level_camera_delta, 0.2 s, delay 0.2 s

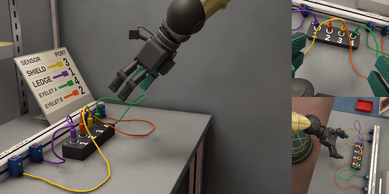R -44 214 806, -58 79 21, 39 4 92, 112. Camera 375, 0 28 96, 100 0 0

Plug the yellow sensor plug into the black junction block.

done
